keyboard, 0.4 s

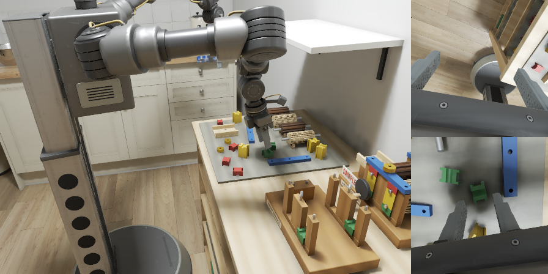R 178 506 925, 25 97 7, 25 0 -97, 40. L 27 355 1435, 0 100 0, 31 0 -95, 110. Base. Camera 575, -2 46 89, 100 5 0

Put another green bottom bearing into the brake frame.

R> d3 f15 w1
